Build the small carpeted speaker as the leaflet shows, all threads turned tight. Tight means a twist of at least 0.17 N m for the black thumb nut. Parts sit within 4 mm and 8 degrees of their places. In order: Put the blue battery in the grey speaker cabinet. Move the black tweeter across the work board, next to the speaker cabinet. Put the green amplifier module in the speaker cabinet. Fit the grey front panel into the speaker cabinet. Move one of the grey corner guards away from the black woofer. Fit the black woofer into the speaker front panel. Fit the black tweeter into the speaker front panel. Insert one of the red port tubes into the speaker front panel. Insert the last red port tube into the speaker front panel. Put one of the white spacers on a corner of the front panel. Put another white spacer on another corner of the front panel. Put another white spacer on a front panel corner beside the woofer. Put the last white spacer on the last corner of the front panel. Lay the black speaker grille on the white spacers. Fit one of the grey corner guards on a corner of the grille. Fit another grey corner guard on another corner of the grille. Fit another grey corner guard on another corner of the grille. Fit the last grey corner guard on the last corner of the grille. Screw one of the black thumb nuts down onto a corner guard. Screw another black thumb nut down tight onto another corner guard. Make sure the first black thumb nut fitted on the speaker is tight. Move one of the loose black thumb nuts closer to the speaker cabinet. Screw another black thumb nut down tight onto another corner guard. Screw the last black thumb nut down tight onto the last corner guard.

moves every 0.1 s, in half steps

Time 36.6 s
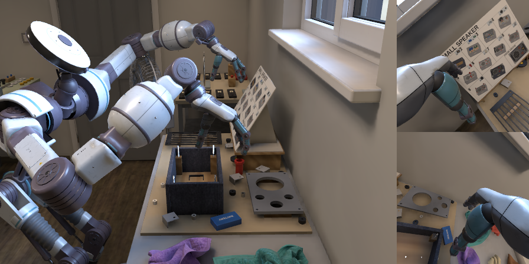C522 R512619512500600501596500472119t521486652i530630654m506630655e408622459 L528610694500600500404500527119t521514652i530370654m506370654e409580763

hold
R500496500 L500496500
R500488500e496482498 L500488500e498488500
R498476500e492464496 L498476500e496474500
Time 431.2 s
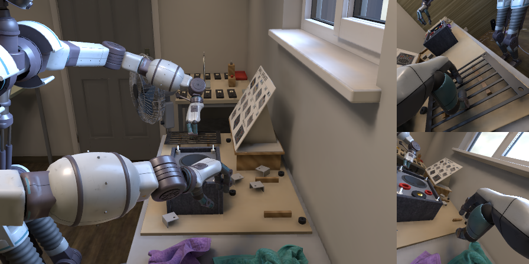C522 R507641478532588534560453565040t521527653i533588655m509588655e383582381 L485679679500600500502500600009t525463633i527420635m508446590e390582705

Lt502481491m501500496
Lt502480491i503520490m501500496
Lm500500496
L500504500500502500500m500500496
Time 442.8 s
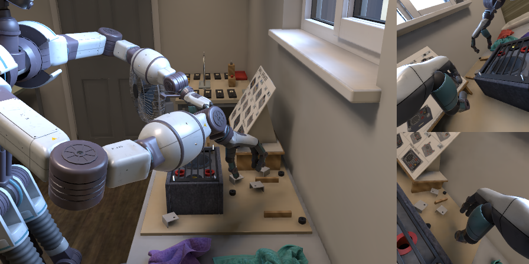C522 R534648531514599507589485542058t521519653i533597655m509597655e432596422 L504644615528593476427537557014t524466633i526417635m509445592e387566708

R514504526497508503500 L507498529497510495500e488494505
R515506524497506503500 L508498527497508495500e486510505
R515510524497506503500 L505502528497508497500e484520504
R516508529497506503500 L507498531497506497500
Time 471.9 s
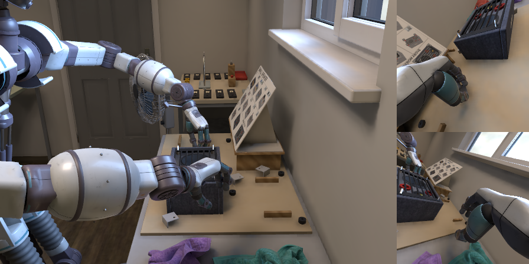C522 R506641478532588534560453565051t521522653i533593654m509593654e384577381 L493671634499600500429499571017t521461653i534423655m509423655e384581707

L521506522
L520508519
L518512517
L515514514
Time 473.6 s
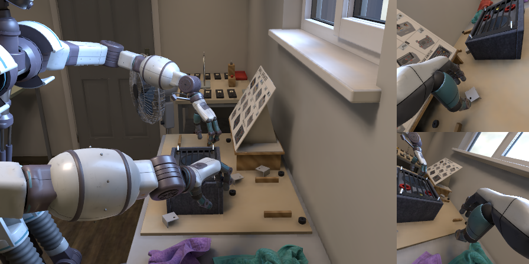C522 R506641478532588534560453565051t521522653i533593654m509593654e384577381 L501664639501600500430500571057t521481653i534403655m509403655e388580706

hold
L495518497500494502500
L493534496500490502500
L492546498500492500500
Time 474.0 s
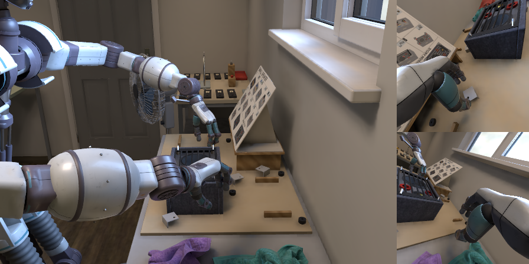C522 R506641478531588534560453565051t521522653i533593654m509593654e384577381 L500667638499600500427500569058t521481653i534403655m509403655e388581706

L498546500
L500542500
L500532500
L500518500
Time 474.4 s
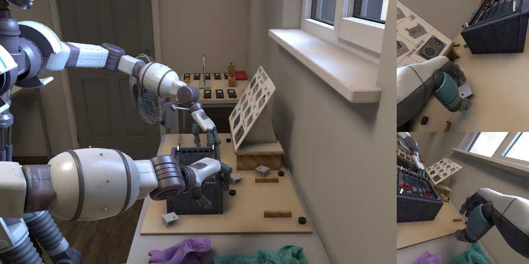C522 R506641478532588534560453565051t521522653i533593654m509593654e384577381 L500676638500600500426500568058t521481653i534403655m509403655e388584705

L500506500
hold
hold
Lt500497500i500502500m500502500
Lt500494500i500505500m500505500
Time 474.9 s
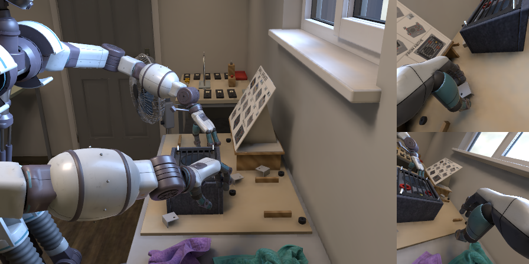C522 R506641478532588534560453565051t521522653i533593654m509593654e384577381 L500677638500600500426500568055t521480653i534404655m509404655e389585705

Li500506500m500505500
Lt500495500i500506500m500505500
Lt500496500i500506500m500505500
Li500506500m500505500
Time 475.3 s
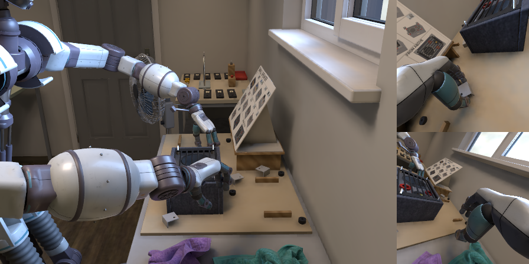C522 R506641478532588534560453565051t521522653i533593654m509593654e384577381 L500677638500600500426500568042t521474653i534412655m509410655e389585705

Lt500497500i500506500m500505500
Lt500501500i500501500m500505500
Lm500502500
Lt501492499i499505499m500502499
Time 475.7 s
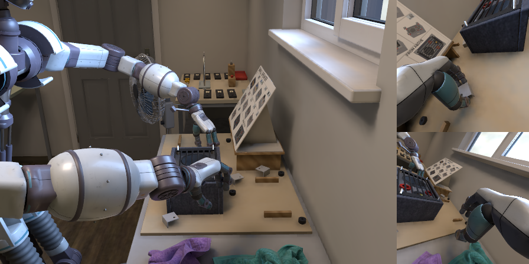C522 R506641478532588534560453565051t521522653i533593654m509593654e384577381 L500677638500600500426500568041t521475653i534414655m509414655e389585705

L500496500t501484497i499509498m500505498
L500468500500502500500t502479496i499511498m499508497
L499434496500504500500
L495404480498508500500t502480496i499511497m499509497e494466509
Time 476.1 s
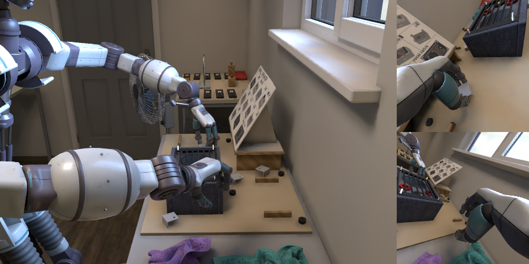C522 R506641478532588534560453565051t521522653i533593654m509593654e384577381 L500667637500600500428500569037t521472653i534415655m509414654e387582706

L487396460498512501500e498466508
L483400436498516500500e508474502
L478414416498518501500
L477426402496520501500
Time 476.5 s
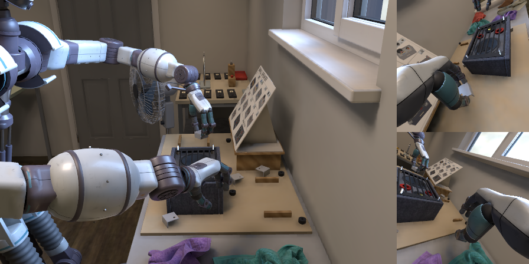C522 R506641478532588534560453565051t521522653i533593654m509593654e384577381 L496647623501600498437502577037t521473653i534416655m509415654e388577707

L473436394496522501500
L470448389496524501500
L470454388494526500500e547500477
L469460383494528500500e555502470
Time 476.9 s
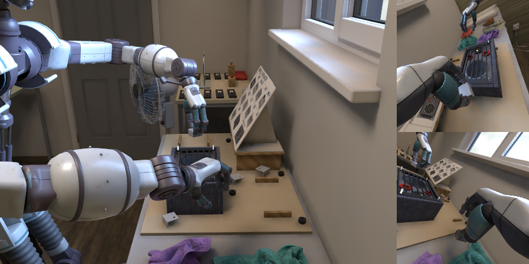C522 R506641478532588534560453565051t521522653i533593654m509593654e384577381 L490637599500600495451505587037t521473653i534416655m509415654e397577703

L469466383496528501500e558506465
L468474381496526501500e563512460
L470476381494526500500e567512455
L468484381493526502500e568516449
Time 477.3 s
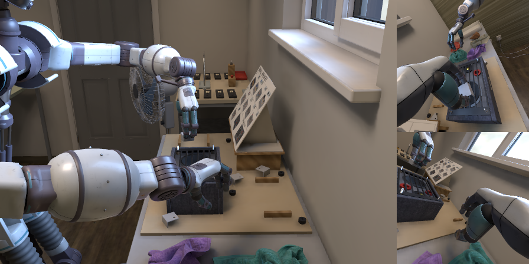C522 R506641478531589534560453565051t521522653i533593654m509593654e384577381 L483631574498600492470507595037t521473653i534416655m509415654e410579694

L470484379494526500500e570516441
L468492379496526501500e572518435
L466502378495524503500e571522429
L468508379495522503500e568524424
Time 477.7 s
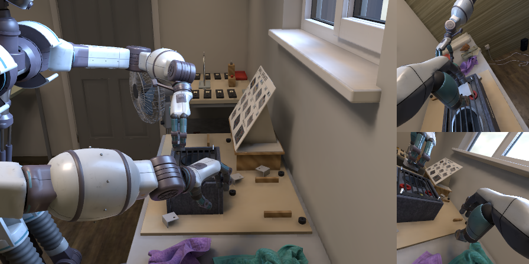C522 R506641478531588534560453565051t521522653i533593654m509593654e384577381 L477630548495599489487510599037t521473653i534416655m509415654e425582681

L469516383496520501500e563526421
L469534391496518501500e554532423
L472548404496514501500e544536431
L482554438498510500500e524536452
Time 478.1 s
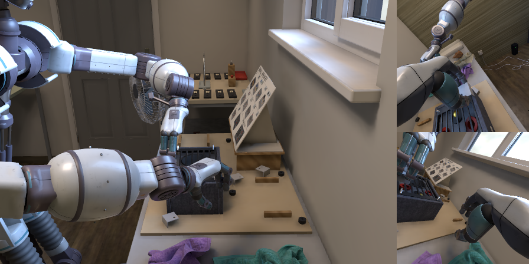C522 R506641478531588534560453565051t521522653i533593654m509593654e384577381 L471638526493599488499512599037t521473653i534416655m509415654e437589664

L491550471498506500500e506530475
L500530494
L500514502
L498506501
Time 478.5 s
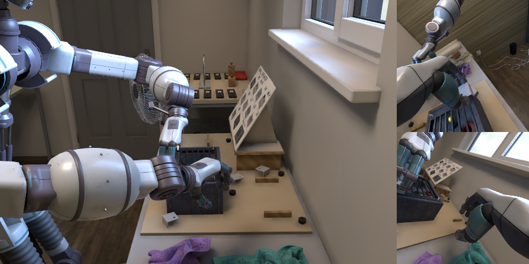C522 R506641478532588534560453565051t521522653i533593654m509593654e384577381 L470644524493599488501512599037t521473653i534416655m509415654e438593661

hold
hold
hold
L505506497504496501500
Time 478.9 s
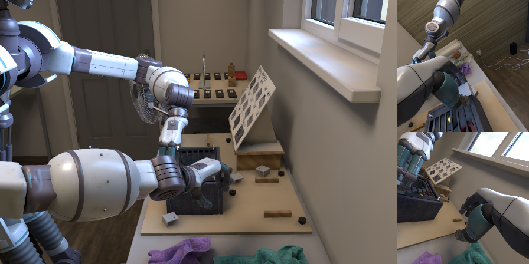C522 R506641478532588534560453565051t521522653i533593654m509593654e384577381 L470644524493599488501512599037t521473653i534416655m509415654e438593661

L510510494507494504500
L508512492507494504500
L506512493506496501500
L503508497
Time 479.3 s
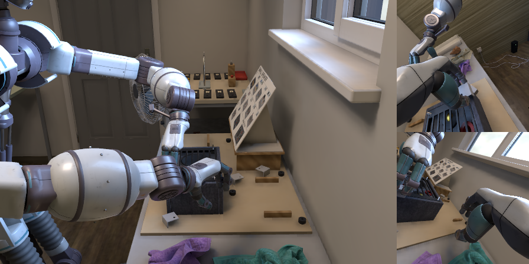C522 R506641478531588534560453565051t521522653i533593654m509593654e384577381 L472647522491599492497507600037t521473653i534416655m509415654e440592658

hold
hold
hold
L500500502502500499500
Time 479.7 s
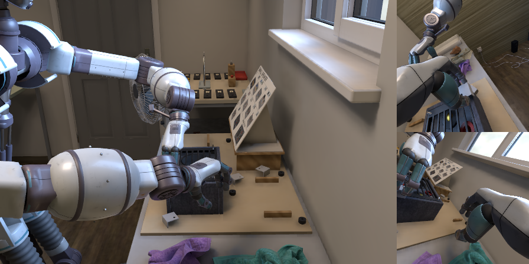C522 R506641478532588534560453565051t521522653i533593654m509593654e384577381 L472647523492599492497507600037t521473653i534416655m509415654e440592658

L498500501505500497500
L498502500
hold
L500504498
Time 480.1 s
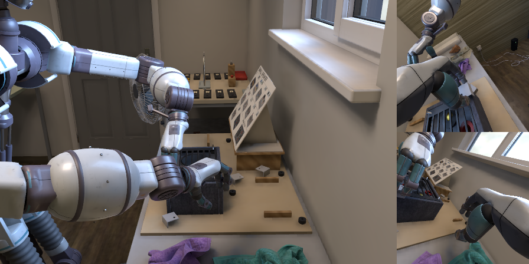C522 R506641478532588534560453565051t521522653i533593654m509593654e384577381 L471647523493600494497505600037t521473653i534416655m509415654e441592658

hold
L500504500
hold
L500502500
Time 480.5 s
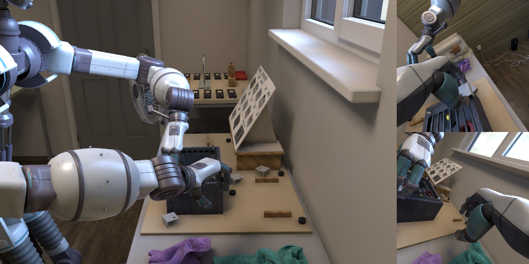C522 R506641478532588534560453565051t521522653i533593654m509593654e384577381 L471648523493600494497505600037t521473653i534416655m509415654e441592657

hold
L500502500
hold
hold
hold
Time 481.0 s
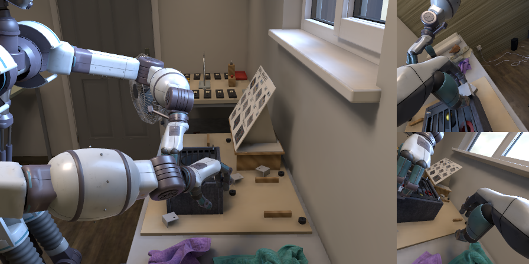C522 R506641478532588534560453565051t521522653i533593654m509593654e384577381 L472648523493600494497505600037t521473653i534416655m509415654e441592657

L500502500
L500506500m500508498
L500508500507500498500
L499510498512500495500
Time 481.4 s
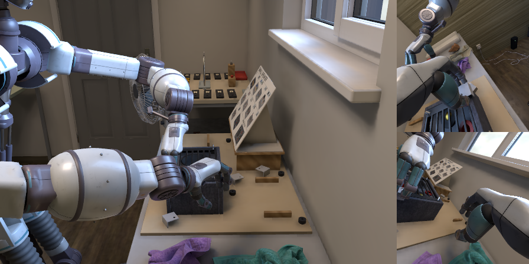C522 R506641478532588534560453565051t521522653i533593654m509593654e384577381 L472649523494600497497502600037t521472653i534416655m509414655e441592657

L499508496512500493500
L499508498510500492500
L500504500507500496500
hold
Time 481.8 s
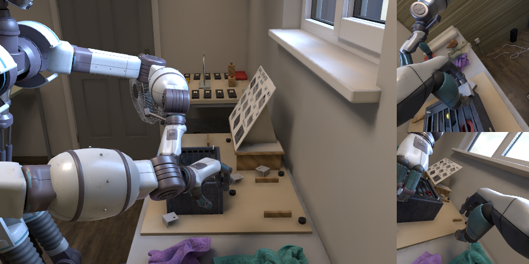C522 R506641478532588534560453565051t521522653i533593654m509593654e384577381 L471650522498600504497496600037t521472653i534416655m509414655e443590654

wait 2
Lt501484497i498509498m500507498
Lt500494499i499503499m500503499
Lt500501500i501500500m500499500
Li501499500
Lt500501500m500499500
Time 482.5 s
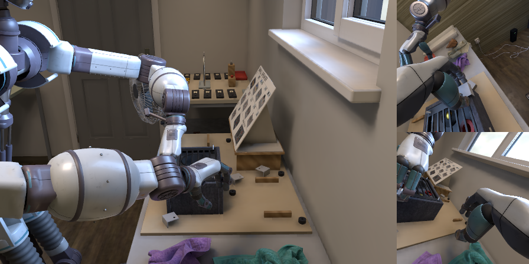C522 R506641478532588534560453565051t521522653i533593654m509593654e384577381 L472650522498600504497496600040t521474653i535414655m509413655e444590654

Li500499500m500499500
Lt500503500i499498500m500498500
Lt500506500i499492500m500493500
Lt501510500i499489500m500491500
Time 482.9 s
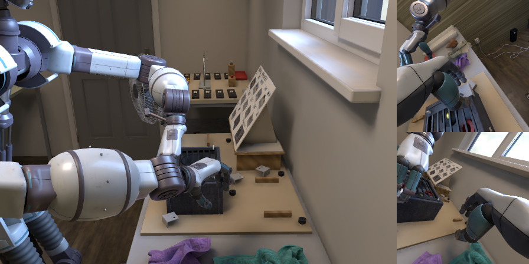C522 R506641478532588534560453565051t521522653i533593654m509593654e384577381 L472650522498600504497496600049t521478653i534408655m509408655e443590654

Lt501510500i500492500
Lt501506500
Lt500499500
hold
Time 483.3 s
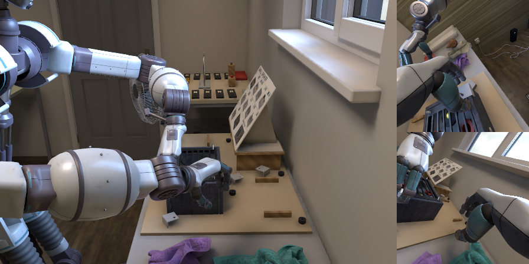C522 R506641478532588534560453565051t521522653i533593654m509593654e384577381 L472650522498600504497496600060t522484653i534403655m509403655e443590654

Lt500497500
hold
L500486500t500499500
L500470498
L500456498e508472500
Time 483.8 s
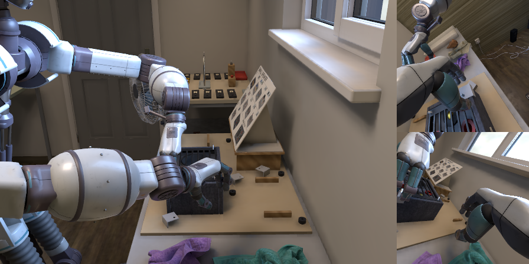C522 R506641478532588534560453565051t521522653i533593654m509593654e384577381 L472647522498600504497496600058t522482653i534403655m509403655e444589654

L499456498
L500468498
L502486499
L500496500
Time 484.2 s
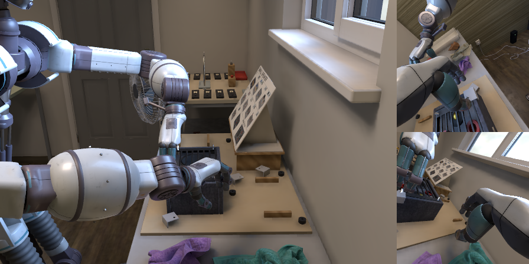C522 R506641478532588534560453565051t521522653i533593654m509593654e384577381 L472641522498600504497496600058t522482653i534403655m509403655e445585654

hold
hold
hold
R509494531498494501500t500498500i500502500m500502500 L511502530498496500500
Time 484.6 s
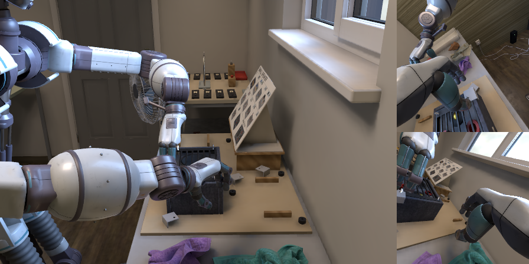C522 R506641478532588534560453565051t521522653i533593654m509593654e384577381 L472640522498600504497496600058t522482653i534403655m509403655e445584654

R519488564495486503500t500496500i500504500m500504500 L521502563494492499500
R527484597492478506500t500497500 L532502596490488500500e444500585
R534484613490470508500e602500552 L537502614488486499500
R536484622486464507500 L540502621486482499500
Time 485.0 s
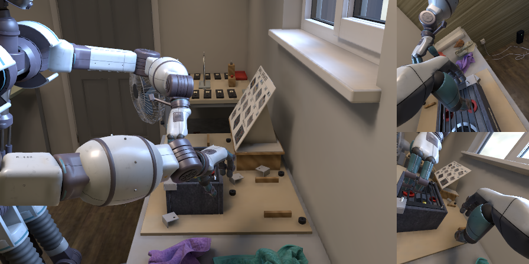C522 R511638496523591534551459575057t521519653i533597654m509597654e400577388 L478640539499600498489502599058t522482653i534403655m509403655e434585670

R534490620484460508500 L536504620484478498500
R534494620482456508500e622506598 L538502619484476496500e408500588
R536498622482454508500e622502613 L539500617483476496500e408494580
R535508624480452505500e619502626 L537504618481476493500e407494574
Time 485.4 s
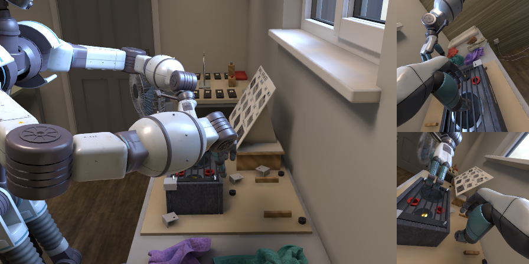C522 R518637521508596527526472592057t521519653i533597654m509597654e426579409 L486640564503599486473515595058t522482653i534403655m509403655e415585689

R533518624481452503500e612504639 L536508622481474493500
R534524622479452501500e603502649 L538504621483474492500
R532528619480454499500e590500658 L537500618483474492500
R527548614480456497500e576508665 L533506615483476492500
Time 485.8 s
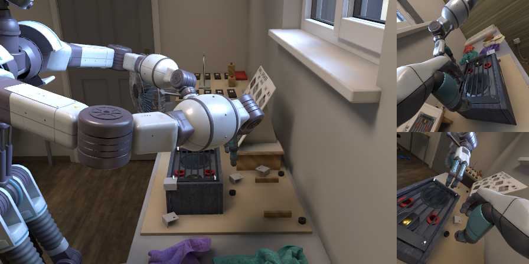C522 R524642547499599514492485599057t521519653i533597654m509597654e448580440 L493641589512596474457528586058t522482653i534403655m509403655e396584702

R527556608483460496500e559512667 L537502618484476490500
R525564599483466496500e544516661 L537504618486476490500
R522572586484472496500e528522651 L535506618488478491500
R515564564491480496500e514522619 L534506612490482491500
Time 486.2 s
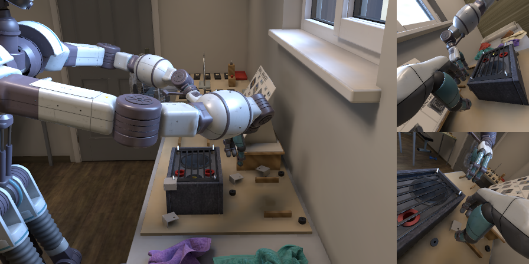C522 R529656567498600503466497594057t521519653i533597654m509597654e458584475 L501642614523592467446540574058t522482653i534403655m509403655e382583708

R511544540495486495500e505516580 L534500605492484490500
R506524518 L527500583494488492500
R500518506498498500500 L519504558497492497500
L511502530499496498500
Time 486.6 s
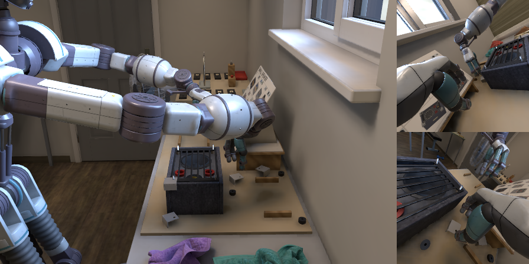C522 R530662573500600500459500591057t521519653i533597654m509597654e458587486 L507642632531588465442547567058t522482653i534403655m509403655e376584710

hold
L500502500
hold
hold
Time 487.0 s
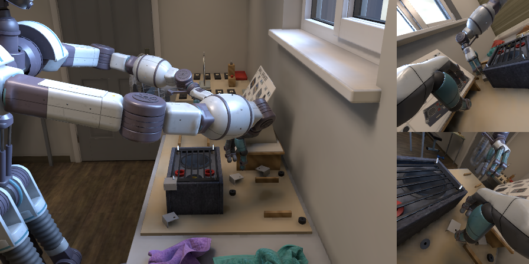C522 R531662573500600500459500591057t521519653i533597654m509597654e458586487 L508642634532588465442547566058t522482653i534403655m509403655e376584710

hold
R498520500500502500500
R496540499
R496554499500502500500
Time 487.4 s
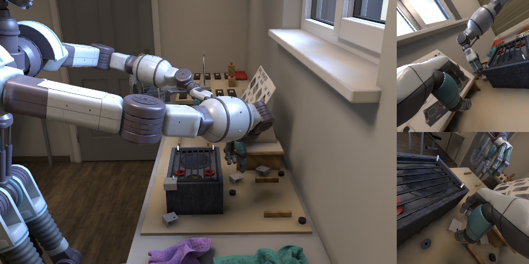C522 R530666573500600500460500592057t521519653i533597654m509597654e457589487 L508642634532588465442547566058t522482653i534403655m509403655e376584710

R500550500
R500546500
R500536502
R500522500e499504506
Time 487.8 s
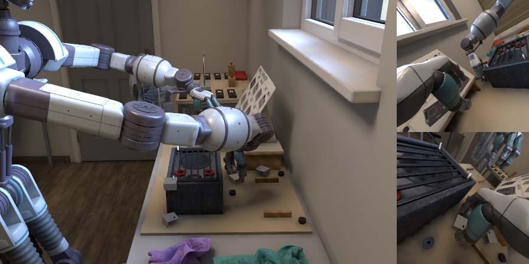C522 R530676573500600500461500592057t521519653i533597654m509597654e456594490 L508642634532588465442547566058t522482653i534403655m509403655e376584710

hold
hold
hold
hold
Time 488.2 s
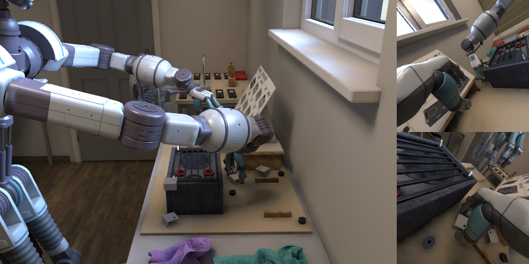C522 R530677573500600500461500592057t521519653i533597654m509597654e456594490 L508642634532588465442547566058t522482653i534403655m509403655e376584710

hold
Rt500505500i500497500m500497500
R500500500500502500500t500506500i500495500m500496500
Rm500496500
R500500500500500500500t500504500i500496500m500496500
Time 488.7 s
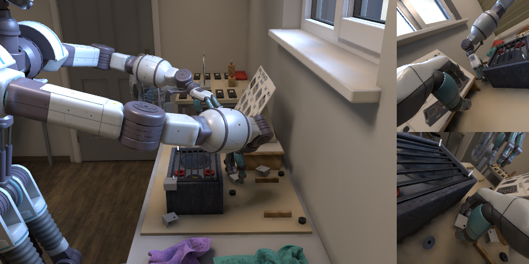C522 R530677573500600500462500592049t521524653i533593654m509594654e456594490 L508642634532588465442547566058t522482653i534403655m509403655e376584710

Rt500504500i500496500m500496500
Ri500496500m500496500
Rt500504500i500496500m500496500
Rt500504500i500496500m500496500
Rt500500499i500501500m500501500
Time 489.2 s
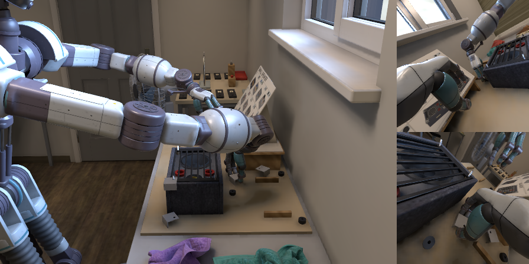C522 R530677573500600500461500592040t522528654i534588655m509588654e456594490 L508642634532588465442547566058t522482653i534403655m509403655e376584710

Rt500507498i500498499m499498499
R500494500t501514497i499494499m499495498
R500468500t501518496i499491498m499491497
R498434500500502500500
